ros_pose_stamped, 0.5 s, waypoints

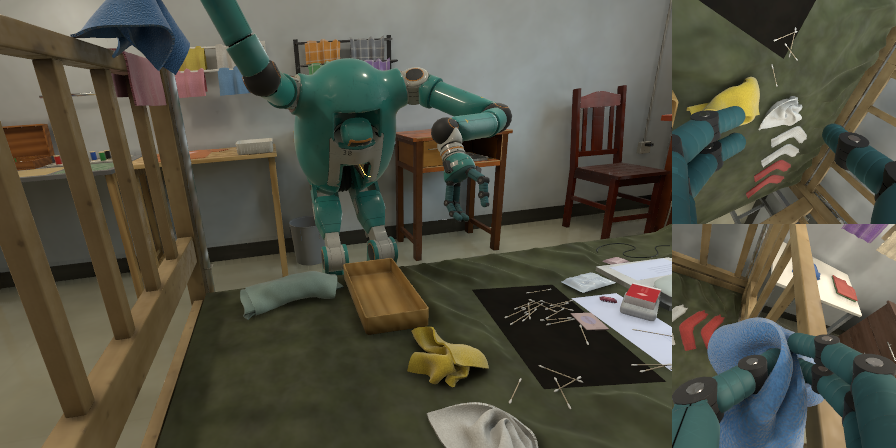R 662 -516 795, 79 -33 -52, -4 -87 49, 1, tips 0 -7 142, 12 11 145, -12 11 147. L 654 139 314, 67 -2 -74, 71 32 63, 59, tips 0 39 146, 12 -37 147, -12 -38 147. Base. Camera 1448 -365 597, -93 19 -32, 22 97 -6
right_pose: {position: {x: 0.6617, y: -0.5163, z: 0.7954}, orientation: {x: 0.865, y: 0.096, z: 0.431, w: 0.237}}
right_gripper: {position: 0.0008}
right_thumb: {thumb_x: 0.0000, thumb_y: -0.0071, thumb_z: 0.1417}
right_index: {index_x: 0.0115, index_y: 0.0109, index_z: 0.1448}
right_middle: {middle_x: -0.0115, middle_y: 0.0106, middle_z: 0.1469}
left_pose: {position: {x: 0.6537, y: 0.1394, z: 0.3142}, orientation: {x: 0.549, y: 0.754, z: 0.202, w: 0.299}}
left_gripper: {position: 0.0592}
left_thumb: {thumb_x: 0.0000, thumb_y: 0.0387, thumb_z: 0.1456}
left_index: {index_x: 0.0115, index_y: -0.0374, index_z: 0.1466}
left_middle: {middle_x: -0.0115, middle_y: -0.0377, middle_z: 0.1466}
base: {forward: 0.0000, left: 0.0000, turn_left: 0.000}

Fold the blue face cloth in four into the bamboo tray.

right_pose: {position: {x: 0.6599, y: -0.4606, z: 0.7739}, orientation: {x: 0.867, y: 0.093, z: 0.431, w: 0.232}}
right_gripper: {position: 0.0000}
right_thumb: {thumb_x: 0.0000, thumb_y: 0.0049, thumb_z: 0.1357}
right_index: {index_x: 0.0115, index_y: -0.0011, index_z: 0.1397}
right_middle: {middle_x: -0.0115, middle_y: -0.0070, middle_z: 0.1388}
left_pose: {position: {x: 0.6536, y: 0.1395, z: 0.3142}, orientation: {x: 0.549, y: 0.754, z: 0.202, w: 0.299}}
left_gripper: {position: 0.0595}
left_thumb: {thumb_x: 0.0000, thumb_y: 0.0391, thumb_z: 0.1458}
left_index: {index_x: 0.0115, index_y: -0.0377, index_z: 0.1466}
left_middle: {middle_x: -0.0115, middle_y: -0.0377, middle_z: 0.1467}
